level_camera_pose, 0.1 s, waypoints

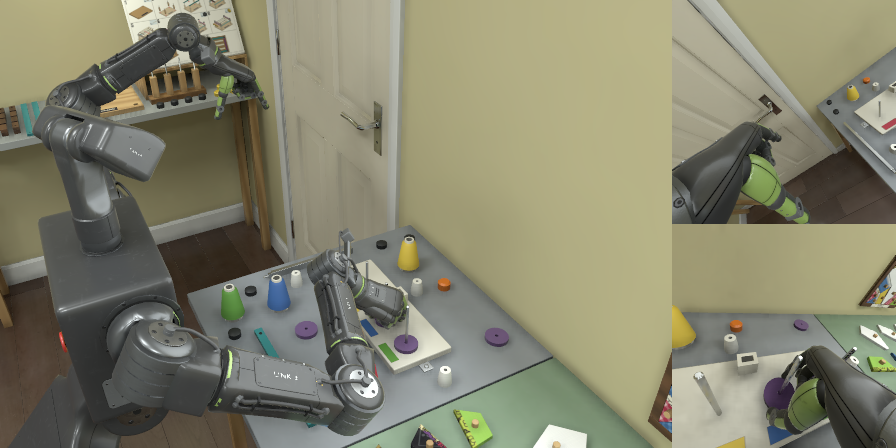R 82 944 1070, 8 93 35, 98 -1 -20, 29, tips 16 15 125, 15 75 125, 6 45 63, -10 43 56, -22 42 51. L -238 609 1424, 0 100 0, -90 0 -44, 72, tips 15 12 123, 15 -106 124, 6 -44 74, -10 -40 66, -21 -39 60. Base. Camera 978, -2 55 84, 100 3 0
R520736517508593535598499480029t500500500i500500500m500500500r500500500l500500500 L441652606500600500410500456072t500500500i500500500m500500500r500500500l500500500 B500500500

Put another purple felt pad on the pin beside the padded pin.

R520737518507593536598500481014t501512499i502489499 Lm500500501l501501500
